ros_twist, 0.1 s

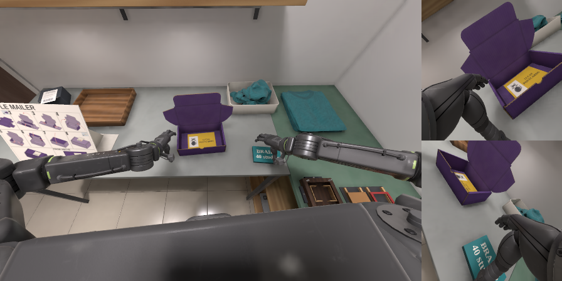R 393 -278 106, -1 1 -100, 94 35 0, 81, tips 13 -24 95, 18 101 97, 3 102 97, -11 103 94, -24 99 76. L 445 127 120, 13 -21 -97, -98 8 -15, 81, tips 12 22 97, 17 -101 97, 3 -102 98, -11 -103 95, -24 -98 78. Base. Head -6 57. Camera 122 -7 660, 53 -5 -84, -10 -100 0

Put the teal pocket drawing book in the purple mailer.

right_twist: {linear: {x: 0.028, y: -0.058, z: -0.007}, angular: {x: -0.03, y: -0.02, z: -0.69}}
right_gripper: {position: 0.081}
right_thumb: {thumb_x: 0.000, thumb_y: 0.000, thumb_z: 0.000}
right_index: {index_x: 0.000, index_y: 0.000, index_z: 0.000}
right_middle: {middle_x: 0.000, middle_y: 0.000, middle_z: 0.000}
right_ring: {ring_x: 0.000, ring_y: 0.000, ring_z: 0.000}
right_little: {little_x: 0.000, little_y: 0.000, little_z: 0.000}
left_twist: {linear: {x: -0.086, y: 0.206, z: 0.012}, angular: {x: 0.04, y: -0.14, z: -0.14}}
left_gripper: {position: 0.081}
left_thumb: {thumb_x: 0.000, thumb_y: 0.000, thumb_z: 0.000}
left_index: {index_x: 0.000, index_y: 0.000, index_z: 0.000}
left_middle: {middle_x: 0.000, middle_y: 0.000, middle_z: 0.000}
left_ring: {ring_x: 0.000, ring_y: 0.000, ring_z: 0.000}
left_little: {little_x: 0.000, little_y: 0.000, little_z: 0.000}
cmd_vel: {linear: {x: 0.000, y: 0.000}, angular: {z: 0.00}}
head: {pan: 0.00, tilt: 0.00}
